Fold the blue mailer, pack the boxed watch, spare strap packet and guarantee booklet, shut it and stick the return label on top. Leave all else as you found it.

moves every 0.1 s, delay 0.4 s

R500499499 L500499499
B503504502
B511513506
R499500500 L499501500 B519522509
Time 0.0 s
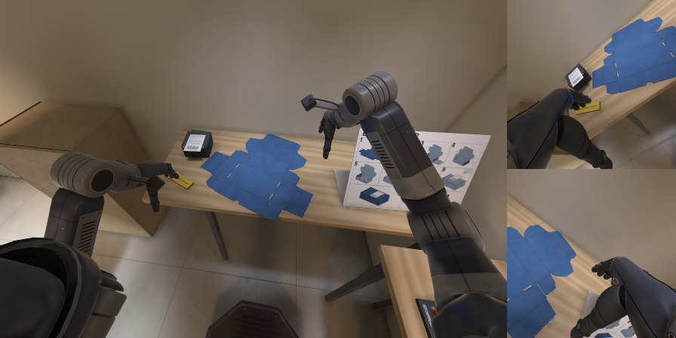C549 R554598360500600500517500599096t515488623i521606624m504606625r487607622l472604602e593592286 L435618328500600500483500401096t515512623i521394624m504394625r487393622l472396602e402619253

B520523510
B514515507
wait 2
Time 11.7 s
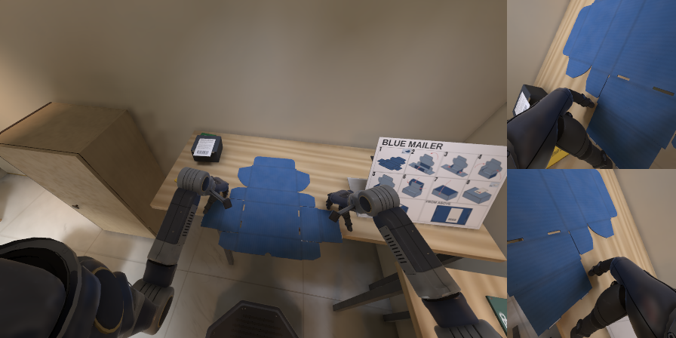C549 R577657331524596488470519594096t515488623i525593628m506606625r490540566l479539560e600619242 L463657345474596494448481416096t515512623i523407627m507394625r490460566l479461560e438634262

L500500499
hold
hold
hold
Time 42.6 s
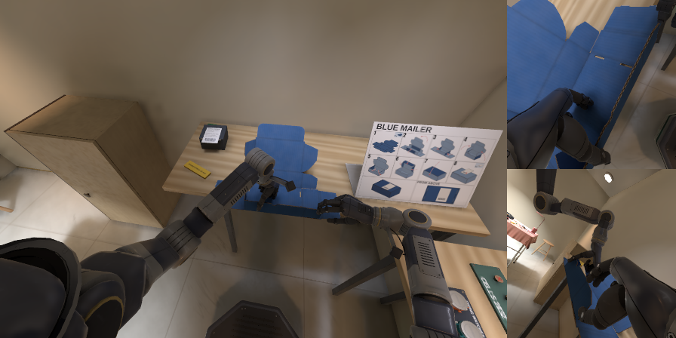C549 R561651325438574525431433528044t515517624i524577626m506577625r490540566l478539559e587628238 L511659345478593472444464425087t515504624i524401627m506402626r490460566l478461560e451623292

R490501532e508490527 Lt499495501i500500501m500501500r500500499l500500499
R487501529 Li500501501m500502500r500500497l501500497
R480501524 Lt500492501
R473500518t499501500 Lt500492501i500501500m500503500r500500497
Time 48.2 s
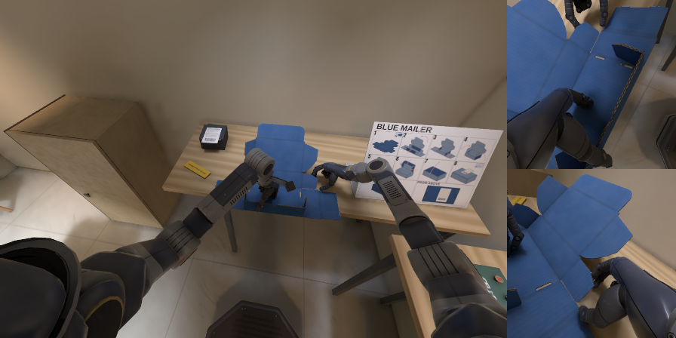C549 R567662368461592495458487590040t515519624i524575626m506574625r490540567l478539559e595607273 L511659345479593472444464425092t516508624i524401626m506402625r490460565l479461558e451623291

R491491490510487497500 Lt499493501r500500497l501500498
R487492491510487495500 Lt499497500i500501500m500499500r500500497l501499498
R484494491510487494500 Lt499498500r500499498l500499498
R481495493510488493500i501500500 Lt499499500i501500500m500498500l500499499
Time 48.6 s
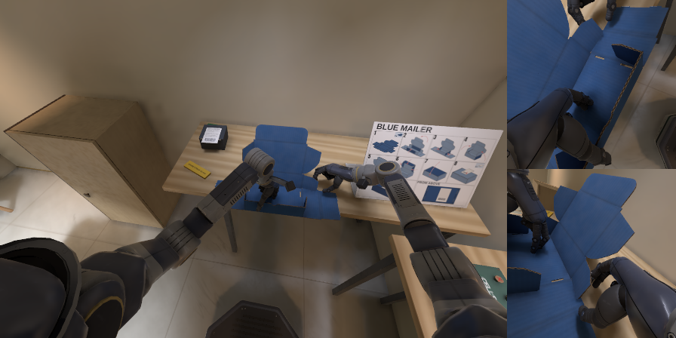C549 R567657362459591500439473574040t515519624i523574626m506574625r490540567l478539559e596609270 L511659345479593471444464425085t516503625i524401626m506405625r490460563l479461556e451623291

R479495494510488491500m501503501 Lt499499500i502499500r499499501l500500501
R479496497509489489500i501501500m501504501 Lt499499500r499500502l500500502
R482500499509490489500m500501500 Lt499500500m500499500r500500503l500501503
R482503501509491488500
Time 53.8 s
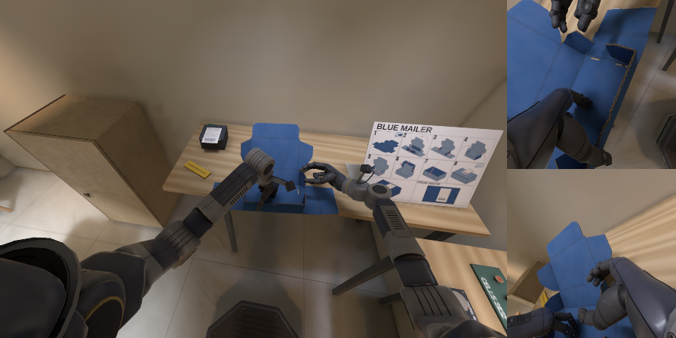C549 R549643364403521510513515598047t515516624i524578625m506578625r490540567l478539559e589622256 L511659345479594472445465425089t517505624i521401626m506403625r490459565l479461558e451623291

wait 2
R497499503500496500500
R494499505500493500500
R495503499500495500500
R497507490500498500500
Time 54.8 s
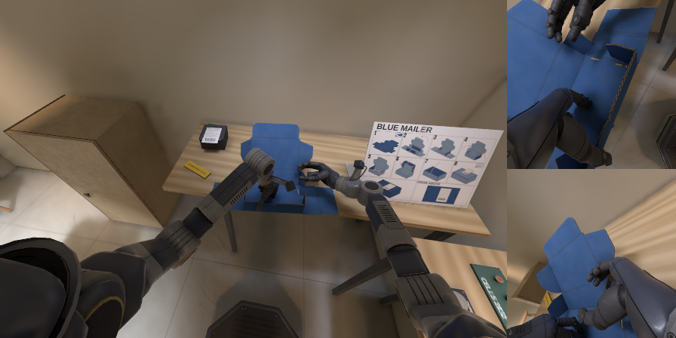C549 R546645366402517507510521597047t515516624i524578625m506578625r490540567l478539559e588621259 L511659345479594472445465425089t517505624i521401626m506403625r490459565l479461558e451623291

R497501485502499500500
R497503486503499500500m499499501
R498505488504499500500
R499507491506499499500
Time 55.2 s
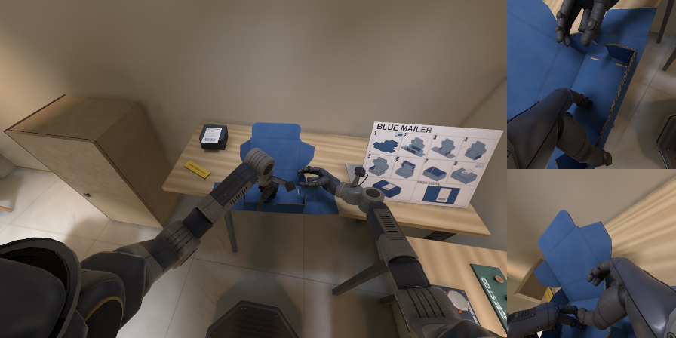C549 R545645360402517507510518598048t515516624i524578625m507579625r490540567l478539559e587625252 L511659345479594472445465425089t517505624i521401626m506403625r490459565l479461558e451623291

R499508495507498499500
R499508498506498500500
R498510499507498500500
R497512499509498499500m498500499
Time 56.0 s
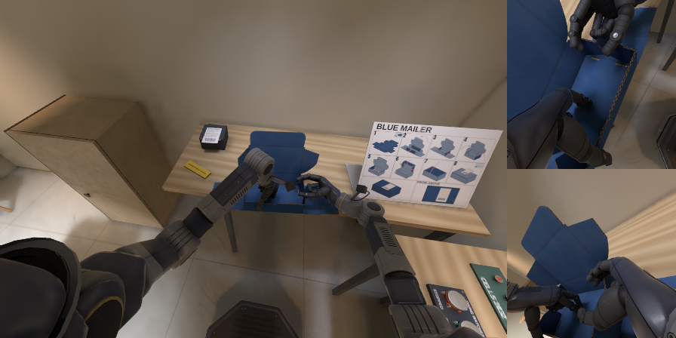C549 R544649353402517506506501600047t515515624i524578625m508577626r490540567l478539559e583628249 L511659345479594472445465424089t517505624i521400626m506403625r490459565l479461558e451623291

Rt495499500m496502500
Rt494498501
Rt493498500 L498506497
Rt492498500m495501501 L498499495t498500500m500499500
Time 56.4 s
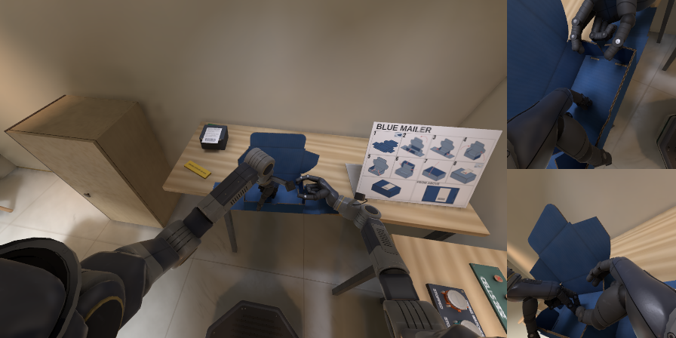C549 R544650353402517507505489599046t519516624i524578625m508577625r490540567l478539559e581628251 L511659345478593472445465424089t517505624i521400626m506403625r490459565l479461558e451623292

Rt492499500 L497490494496500502500t498499500i502501499r500500501l500500501
Rt491499500m495500501 L495478496498497501500
Rt491499499m495500500 L492469498500494500500t500499500i501502499m500502500
R498509500t491499499m495500500 L490467499502492500500t500498500i501499500m500501500
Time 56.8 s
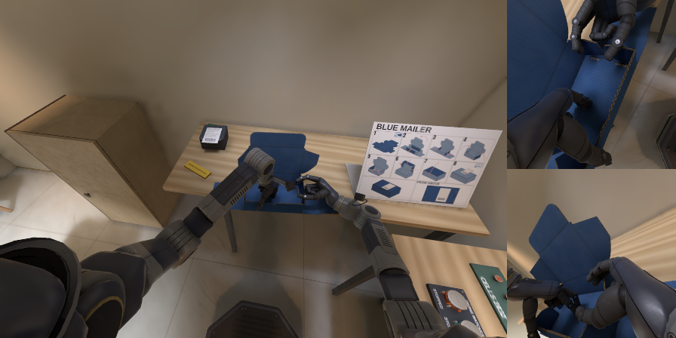C549 R544650353402517507505489599047t519516625i524578625m508578625r490540567l478539559e581628251 L511659345478593471445464425089t516505624i522399626m506403625r490459565l479461558e451623292

R497509500m495500500 L491470500502491500500t500491501i500503501m500504500r500500499
R496510501 L492476501502489499500t500497500i500504500r500501500
R494510502t492498499 L492482502502488499500t500496500m500505500
R493510502 L491486503503487500500t500498500i500503500m500504500
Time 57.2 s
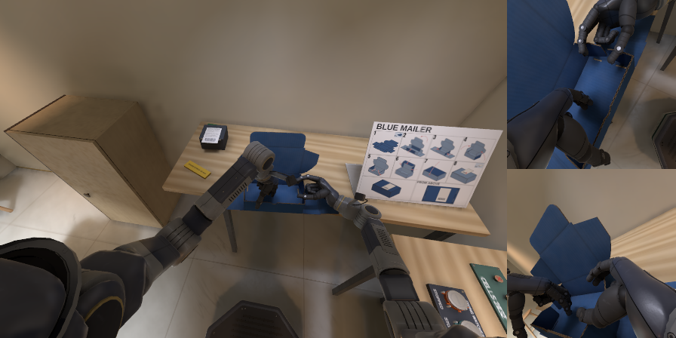C549 R544650353402517507505489599047t517516625i524578625m507579625r490540567l478539559e581628251 L509648343480593469450463422086t515504624i524402625m506403625r490459566l479461559e451622294

R494510502 L492489503503487499500t500496500i500504500m500505500
R495510501m496499500 L492490503503487499500t500496500i500505500m500505500
L492490503503487499500m500505500
Rt493501499 L492491503503487499500t500497500i500504500m500504500e498499502
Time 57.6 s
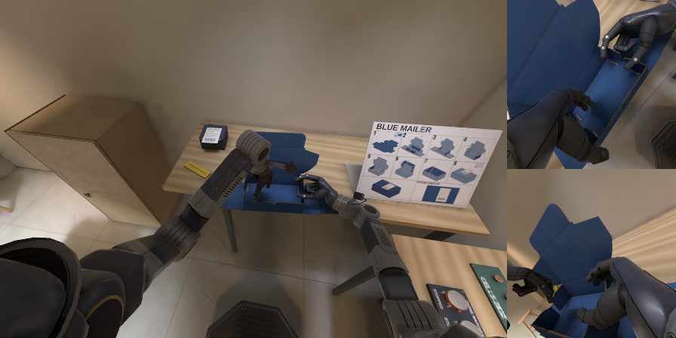C549 R542650354402517507505489599048t515515625i524578625m506579625r490540567l478539559e581628251 L505638344486594470464467413077t515498625i524406625m506407625r490460566l479461559e451621294

L492491502503486499500t500496500i500505500m500505500
Rt493502499 L492490503504486500500i500505500m500504500
Rm497499500 L492490503504487500500t500496500i500505500m500505500
L492490503503487499500t500497500i500505500m500504500
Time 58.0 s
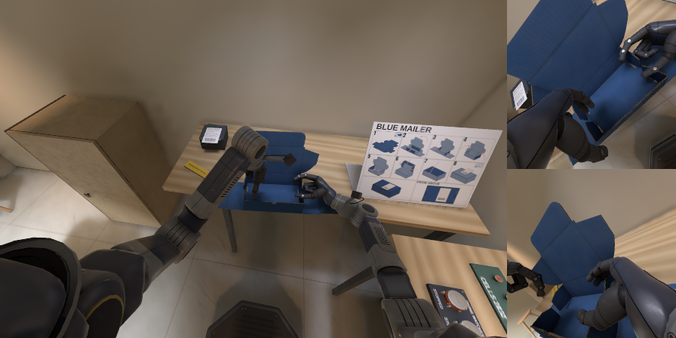C549 R541650355402517507505489599050t515514624i524578625m506579626r490540567l478539559e581628252 L502634345494596473482473405068t515494625i524410625m506413625r490460566l479461559e450621294

Rm497498500 L492490505503486499500t500496500i500505500m500505500
L491489508504485499500t500496500i500505500m500504500
L490488511504485499500t500496500i500505500m500505500
Rt493502500 L489487516504484499500t500496500i500505500
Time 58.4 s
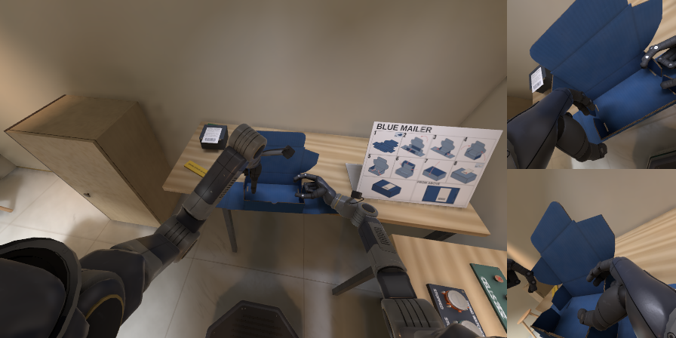C549 R541650355402517507505489599049t515515624i524578625m506579626r490540567l478539559e581628252 L499629346500598478503478402058t515490625i524416625m506419625r490460566l479461559e451621294

L488487520504483499500t500496500i500505500m500504500
L487487523504483499500t500496500i500504500m500503500
L487487524505483499500t500495500i500505500m500504500
Rm498499499 L488488523505483499500t500495500
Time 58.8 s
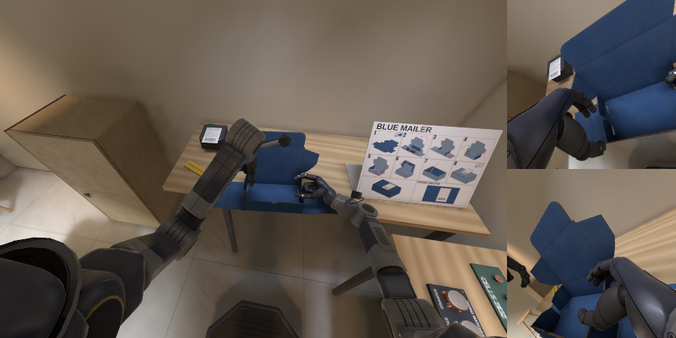C549 R541650355402517507505489599048t515515624i524578625m506578626r490540567l478539559e581628252 L495624351507599485525484405047t515486625i524423625m506424625r490460566l479461559e452619297

L489490522505483499500t500498500i500501500m500501500
L493497518504485499500t500493499i500504499m500504499r500499499l500500499
L498503513503488499500t500498500i500500499m500501500r500499500l500500501
Rt494501499 L500503507502493499500i500499500
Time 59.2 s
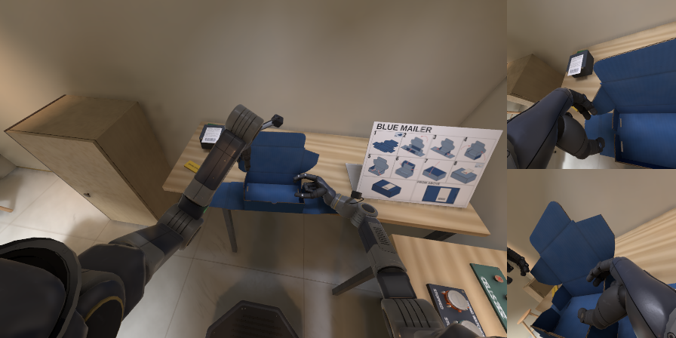C549 R541650355402518507505489599047t515516625i524578625m506578625r490540567l478539559e581628252 L490618361511599494549489414037t515481625i524428626m506428625r490460566l479461559e453615302

Rm497500501 Li500498500m500498500r500500501l500500501
L500501500i500499501
Lm500499500
Rt493499499
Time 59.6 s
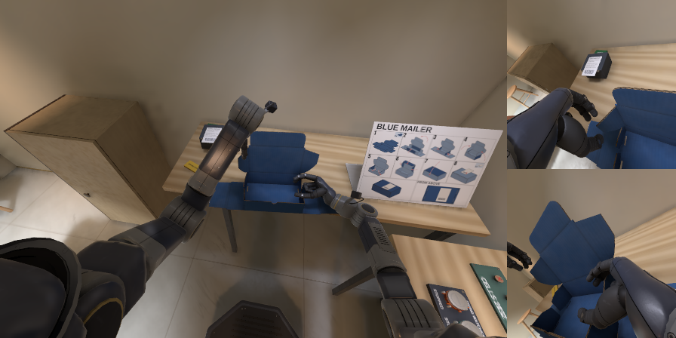C549 R541650355402517507505489599047t515516625i524578625m506578625r490540567l478539559e581628251 L487617368514599502566492425030t515476624i524431625m506431625r490459566l479461559e455613303

hold
L500503501t500499500i500502500m500502500
L500507501
L501512502499501500500t500497500m500501500
L502517503t501489498i499506499m500504499r500500498l500500498e496504496
Rt494499499 L502519503t500497500i500503500m500502500r499500500l500500499
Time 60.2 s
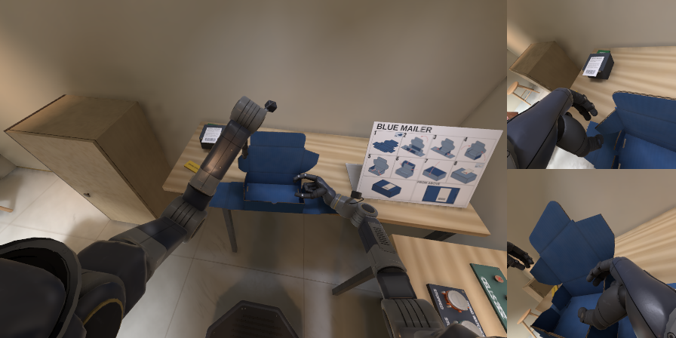C549 R541650355402517507505489599047t515516624i524578625m507579625r490540567l478539559e581628251 L487617368514599502566493426033t515477625i524429626m506429625r490460566l479461560e455613303

L501518503500501500500t501489497i499507498m500506498r500500499l500500499
Rt493498500 L501513502t499500501i501502501m500502501r500500501l501500501
L501507501t499498501i500503501m500504501
L501503500
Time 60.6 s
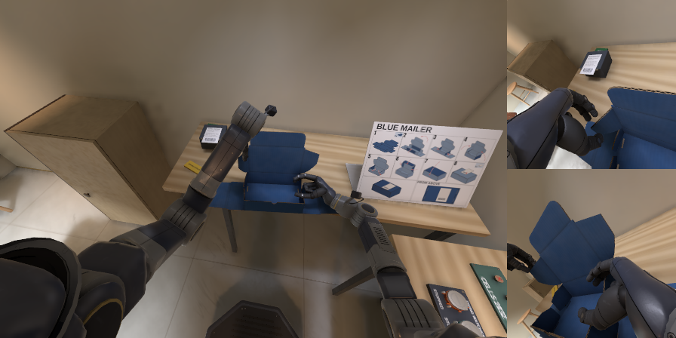C549 R541650355402518507505489599047t515516624i524578625m507579625r490540567l478539559e581628251 L488624369514599501566492425023t515471624i523434625m506432625r490460565l478461559e454615301

Lt501490497i499506498m500506498r500500499l500500499
L500500500499500500500t500500499i500501499m500501500r500501500l500501500
Lt500497500i501506500m500504500r500501500l500501500
Rm496498499 L500500500500500500500i501502501m500503501r500500501l500500501
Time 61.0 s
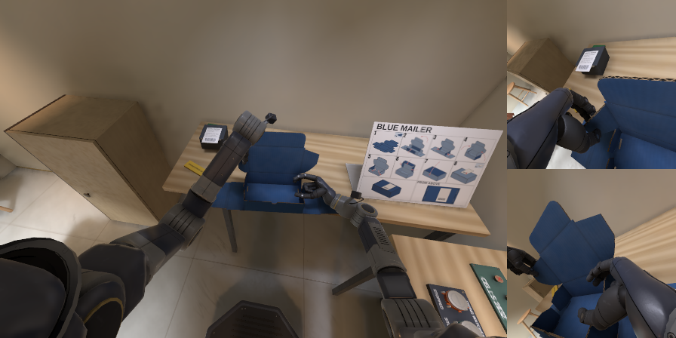C549 R541650355402518507505489599048t515515624i524578625m507579625r490540567l478539559e581628251 L488628370514599501565492425017t515468624i524437626m506436625r490460566l479461560e454616300

Li500505500m500505500
Rt494499499 Lt500496500i500505500m500505500
Lt500496500i500501500m500505500
Rm497500500 Lt500496500m500505500
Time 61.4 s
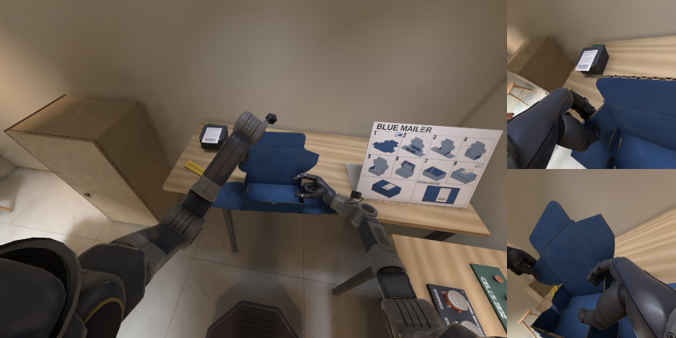C549 R541650355402517507505489599048t515515625i524578625m507579625r490540567l478539559e581628251 L488628370514599500565491425009t515465624i524441626m506440625r490460566l479462560e454616300

Rm497500501 Lt500494498i499506498m500502498r500500499l500500499
Lt502481492i497514495m499508495r500500497l500500498
Rm497500501 Lt504468483i495520491m499514490l501500497
Rm497500500 Lt505465480i495521490m499516490r500500497
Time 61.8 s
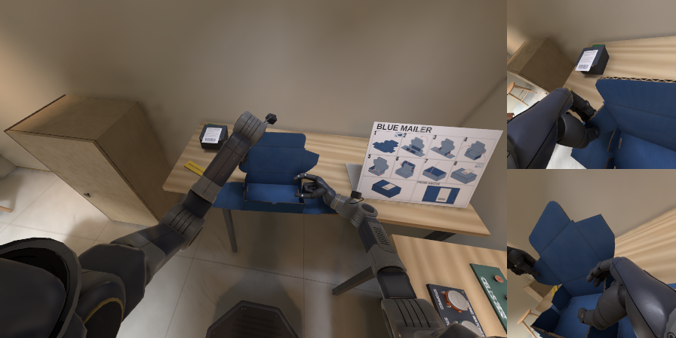C549 R541650355402518507505489599047t515516624i524578625m506577625r490540567l478539559e581628251 L488628370514599501565491425002t515462625i524444626m506446625r490460567l479461560e454616300

L500500500i494521490m500516491r500500497l501499497
Lr500500497
Lr500500497l500500498
Rm497500500 Lt505467481r500500497l500500498
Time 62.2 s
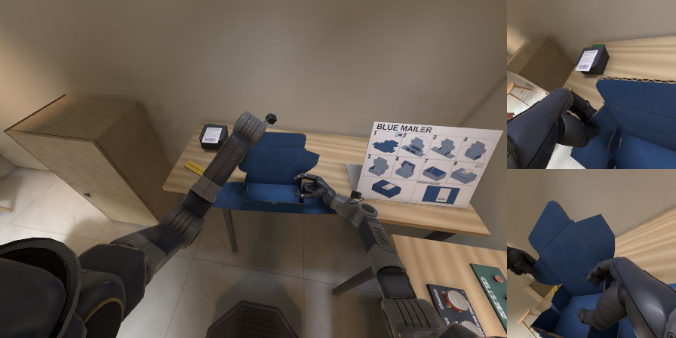C549 R541650355402518507505489599047t515516624i524578625m506578626r490540567l478539559e581628251 L488628370514599501565491425000t515459624i526447625m504448624r490460564l479461557e454616300

hold
Rt494498500 L500500500500501500500r500499497l500499498
L499500501500503499500
L498500503500506499500
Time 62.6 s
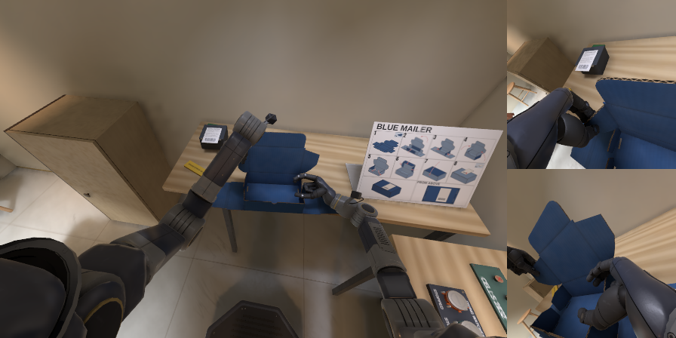C549 R541650355402518507505489599047t515516624i524578625m506578625r490540567l478539559e581628251 L488628370514599501565492425000t515459623i523446626m505448624r490460560l479460554e454616300

L497500505500511499500t504467481r499499499l500499498
Rm498500500 L496501506499515498500
L495501507499517498500
L495501507500518498500r500499499
L496500506500518498500
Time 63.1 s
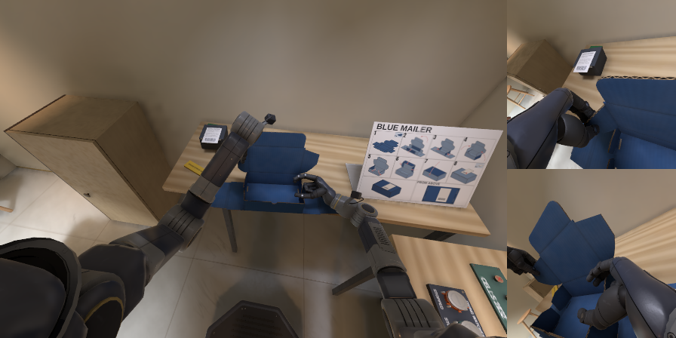C549 R541650355402518507505489599048t515515625i524578625m506578625r490540567l478539559e581628251 L488628371514599500559491420000t515459623i523446626m505448624r490459557l479459553e452617299

Rm497499500 L497500506500517497500
Rt493499499 L497501507500517497500
L498501507500517498500
Rt493500499m497498500 L499500507500517498500
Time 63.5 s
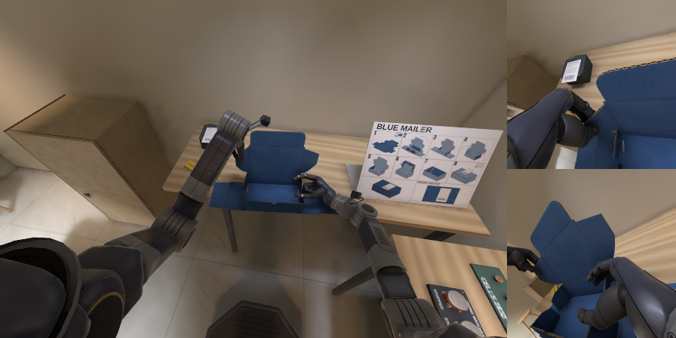C549 R541650355402517507505489599049t515515625i524578625m507579625r490540567l478539559e581628251 L486629374517598495536489407000t515459623i523446626m505448624r490458556l478459551e447618298

L499500507500517498500
L500501506500518498500
L501501506500518497500e492494506
Rm497497500 L501500506500517497500
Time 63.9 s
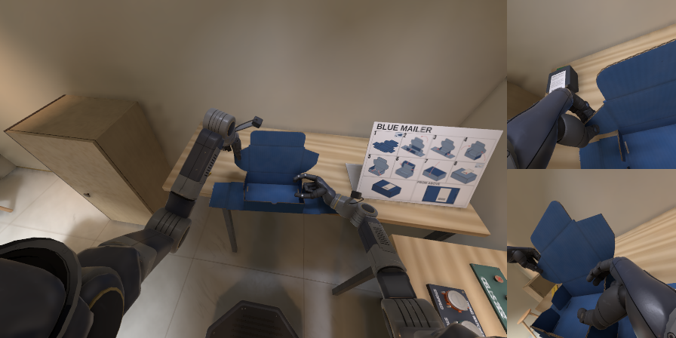C549 R541650355402518507505489599048t515515624i524578625m507579625r490540567l478539559e581628251 L485629376518598491513488402000t515459623i523446626m505448624r490458556l478459551e445618298

L502501506500517498500
Rm496497500 L503501507500517498500
L503501506500517498500
L503500505500517498500
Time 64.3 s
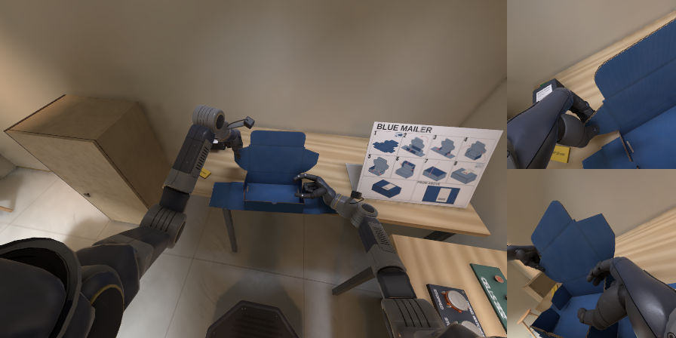C549 R541650355402518507505489599048t515515624i524578625m507579625r490540567l478539559e581628251 L485629379518597485482488402000t515459623i523446626m505448624r490458556l478459551e441615301

L504500505500517498500t503466481m500514492r500499499
L503501505500513498500
L502501503500508499500
L501500501500504500500
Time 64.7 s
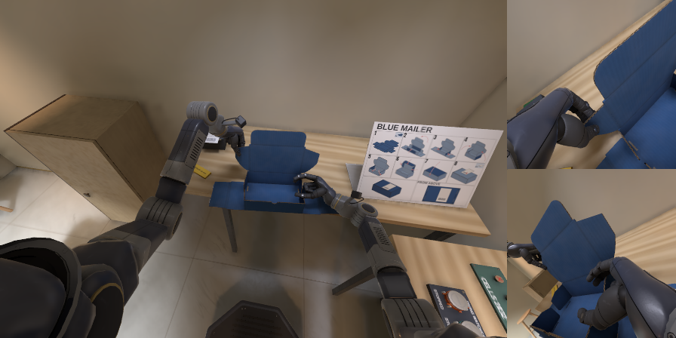C549 R541650355402518507505489599048t515515624i524578625m506578625r490540567l478539559e581628251 L486630382516597480457489410000t515459623i523447626m505448624r490458556l478459551e441610305

L501500500500501500500
hold
Rm497498500
hold
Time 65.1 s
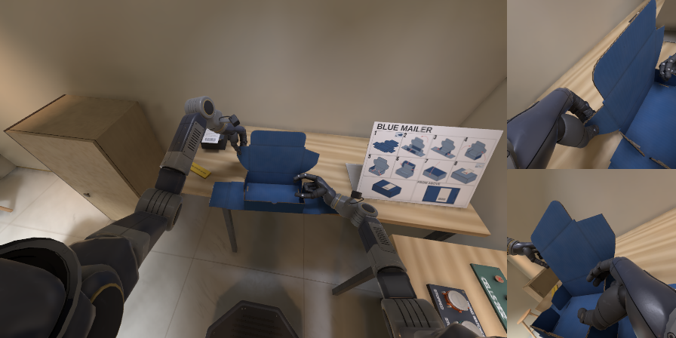C549 R541650355402518507505489599048t515515624i524578625m506578625r490540567l478539559e581628251 L487630383515596477442490419000t514459623i522447626m504448624r490457556l478459551e441607307

hold
hold
L501501500
hold
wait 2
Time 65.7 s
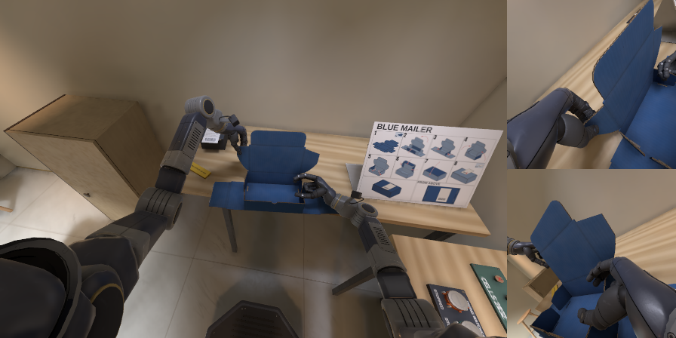C549 R541650355402518507505489599048t515515624i524578625m506578625r490540567l478539559e581628251 L487630383515596477442490419000t514459623i522447626m504448624r490457556l478459551e441607307

L502500500500503500500
L503500502499506499500
Rm498499499 L504501503499511499500
L505501505499515498500
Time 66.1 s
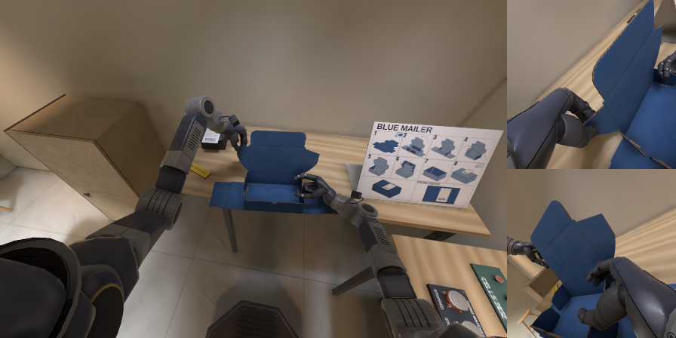C549 R541650355402518507505489599047t515515624i524578625m506578625r490540567l478539559e581628251 L487630383515596477442490419000t514459623i522447626m504448624r490457556l478459551e441607307

L506501505499516498500
Rt493499500 L506501505499515498500
L505501504499511499500
L504501502499507499500
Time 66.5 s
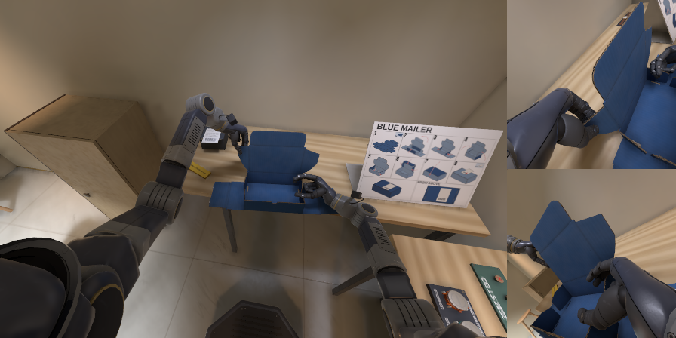C549 R541650355402518507505489599047t515515624i524578625m506578625r490540567l478539559e581628251 L488630385513596474429490430000t514459623i522447625m504448624r490457556l478459551e443602311

Rm497500501 L502500501500504500500
L501500500
L501500500500500500500
hold
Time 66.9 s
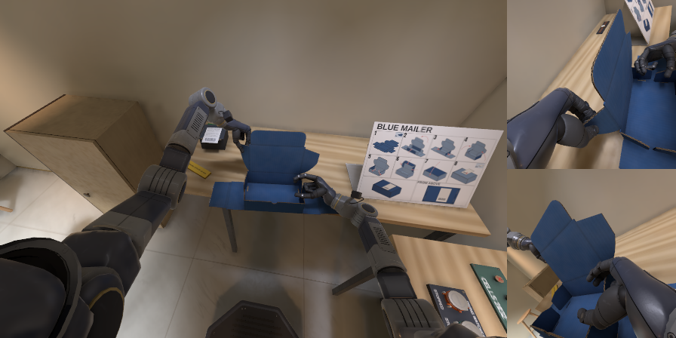C549 R541650355402518507505489599048t515515625i524578625m507578625r490540567l478539559e581628251 L490631386510595470418491444000t513459623i522448625m504448624r490457556l478459551e446594316

Rm497498500
L500501499500498501500
Rt494500499 L498501497500492501500
L497500496500487502500
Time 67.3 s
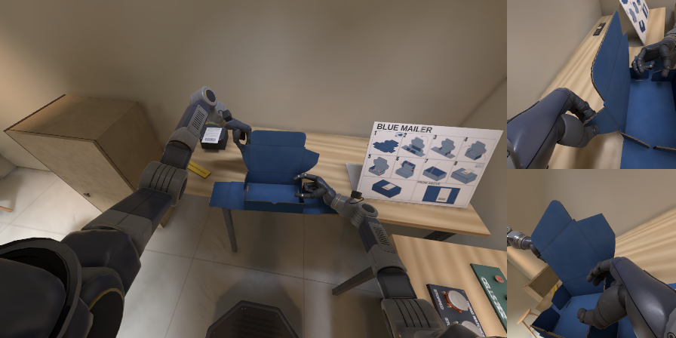C549 R541650355402518507505489599049t515515625i524578625m507579625r490540567l478539559e581628251 L490630387510595470417491445000t513459623i522447625m504448625r490457556l478459551e446594316

L496500495500484503500
Rt493500499 L496499495500482503500
L497499495500482502500
Rm496498500 L497500494500482502500e493514489
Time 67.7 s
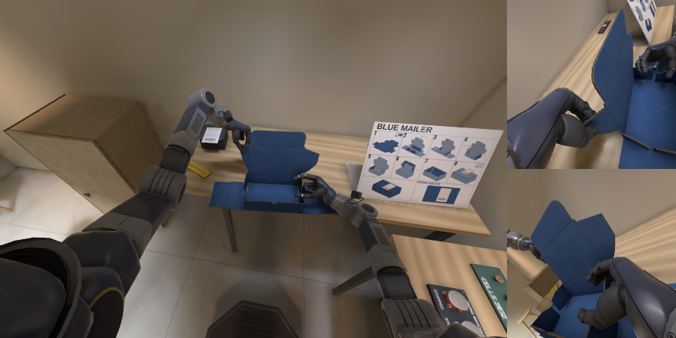C549 R541650355402518507505489599048t515515625i524578625m507579625r490540567l478539559e581628251 L489630386512595471424490436000t513459623i522448625m504447625r490457556l478459551e444599314

L497500494500482503500
L497499494500482503500
L498499494499482503500
Rt494499499 L498500493499482503500
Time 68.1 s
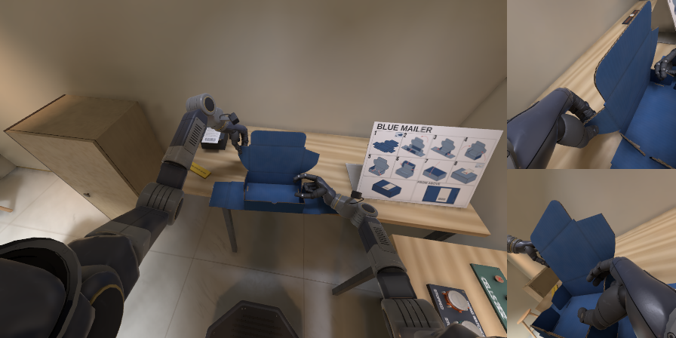C549 R541650355402518507505489599047t515516624i524578625m507579625r490540567l478539559e581628251 L488630384515596475441488420000t513459623i522448625m504447625r490457556l478459551e442605309

L498500493500483503500
L499499494500484503500t503474487i497515493m501513493
Rm497499499 L500500496500488502500t500491497i499505498m501504498
Rt493498500 L500500498500493501500t500501500i501499500m500499500
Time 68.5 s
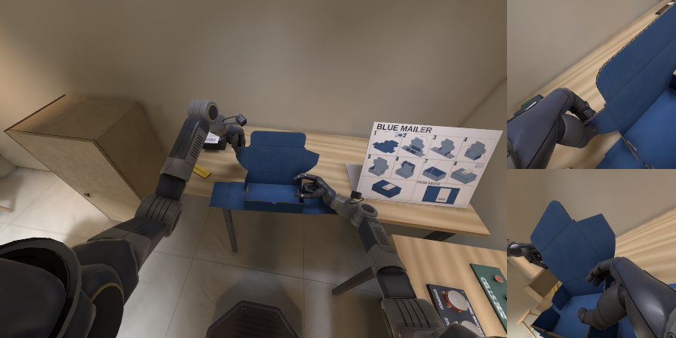C549 R541650355402518507505489599047t515516624i524578625m506578626r490540567l478539559e581628251 L486630381518596480469486406000t513459623i522447625m504447625r490457556l478459551e441612304

L500500499t500502500i502498500m500498500
Lt500503500i501497500m499497500
Lt500503500i500496500m499496500
Lt501512500i501488500m500487500r500502504l500500503
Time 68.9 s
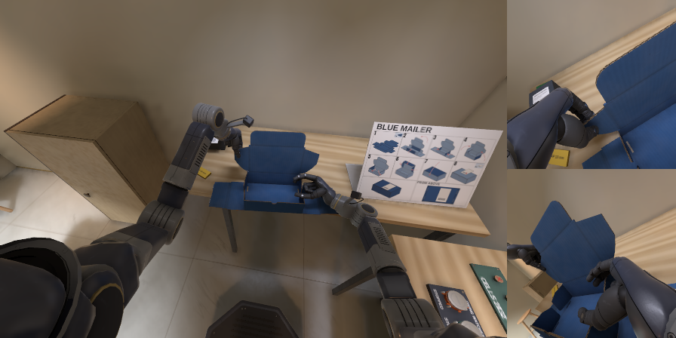C549 R541650355402518507505489599047t515516624i524578625m506578625r490540567l478539559e581628251 L486630379518597484488486402000t513461624i521447626m504447625r490457556l478459551e441614301

Rm497500501 Lt502510500i501489500m502489500l500501503
Lr500502507l501502506
Li501497500l500501503
Lr500500504
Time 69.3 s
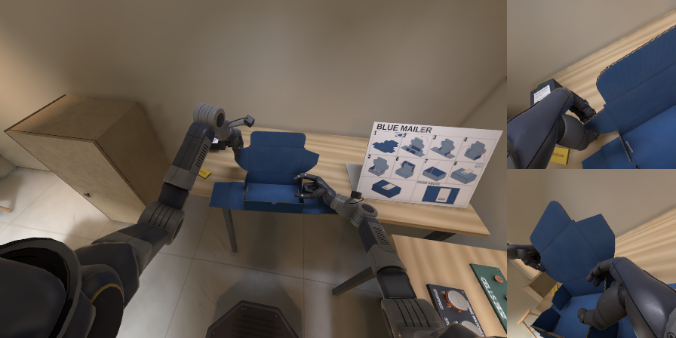C549 R541650355402518507505489599047t515515624i524578625m506578625r490540567l478539559e581628251 L486630379518597484488486402010t513466624i522441625m503441625r490458556l478459551e442614301

Rt494498499m498499500 Lt500501501r500500502l500500502
Lr500500502
Lm501500500r500500502
Ll500500502
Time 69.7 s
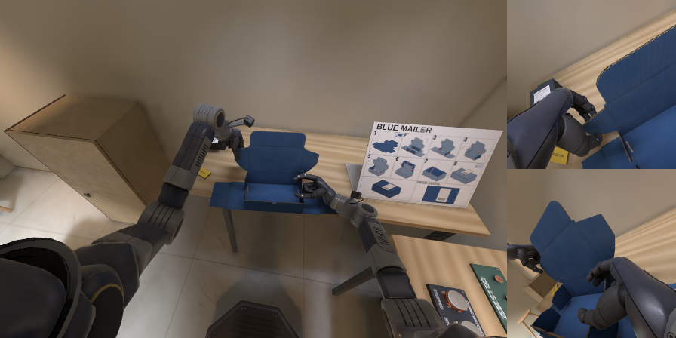C549 R541650355402518507505489599048t515515624i524578625m506578626r490540567l478539559e581628251 L486630379518597484488486402025t515473624i523433625m506433625r490459563l478460556e442614301

L499500499
L495500500l501500501
Rt493498500 L490500501t500501500i500499500m500499501
L481499501
R498509499m497499500 L475499499501501500500i500498500m500498500
R496509499 L476502495504503499500i500499500
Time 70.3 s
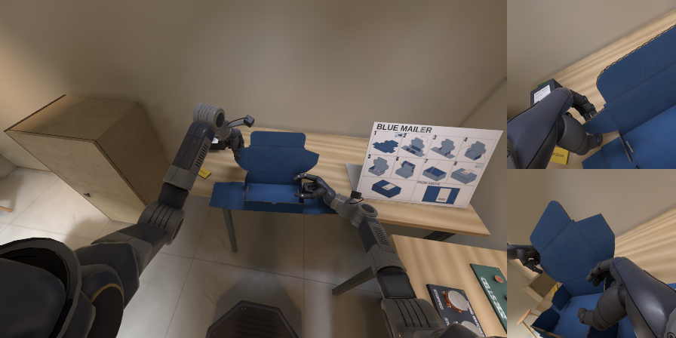C549 R541650355402518507505489599047t515516624i524578625m507578625r490540567l478539559e581628251 L485630379518597484488486402026t515474625i523433625m507433625r490459566l478460559e441614301

R494509499 L482506489507505497500t501501500i500499500
L488508484511508496500
Rt493500499 L491510481513509496500t500502500i500499500m500499500
L492511480513510496500
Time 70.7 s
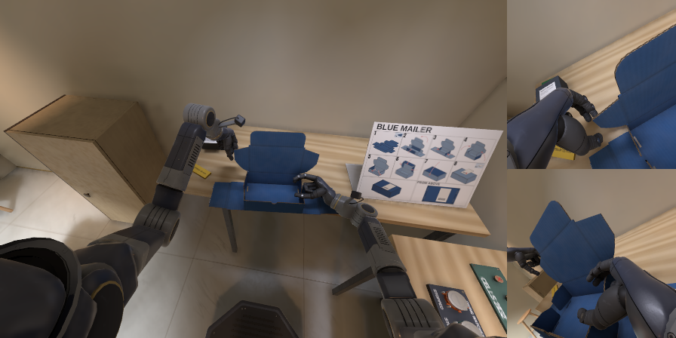C549 R541650355402518507505489599048t515515625i524578625m507578625r490540567l478539559e581628251 L476630379518597485487487402028t514475625i523432625m507432625r490459566l479460559e437617298

L492511480513510496500i500499500m500499500
L493511480513510496500
Rt493500499m497499499 L493512480513510496500i500499500m500499500
L493512480513510495500
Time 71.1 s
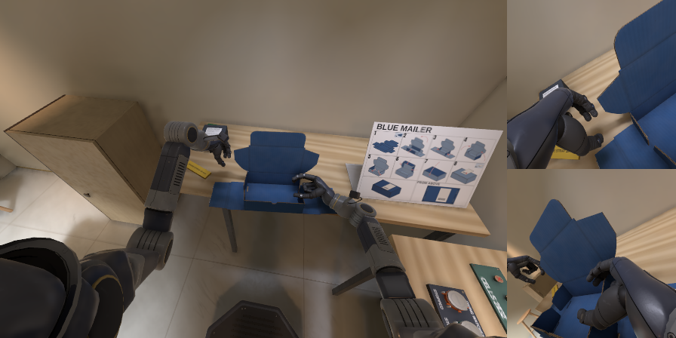C549 R540650355402518507505490599049t515514625i524578625m506578625r490540567l478539559e580628251 L472633373522597497476503403030t515476625i523431625m507431625r490459566l479460559e435625286

L494512479513510495500
L495512478513510496500
L496511478513509496500
Rt493499500m497499501 L496512479513509496500
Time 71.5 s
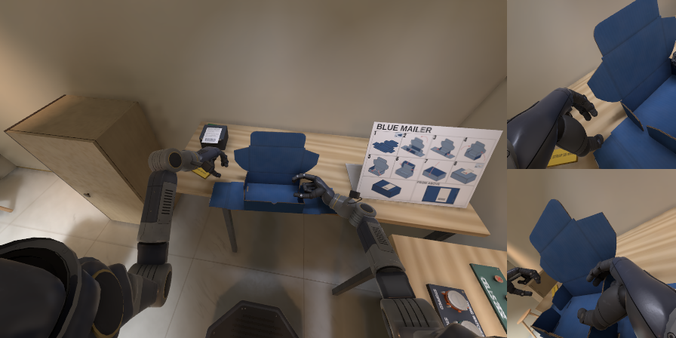C549 R540650355402518507505490599048t515515624i524578625m506578625r490540567l478539559e580628252 L468638364530594515461527412032t515477625i523430625m507429625r490459566l479460559e439634264

L496512479514510496500
L496512479514511496500
L496512479513510496500
L496513479513510496500
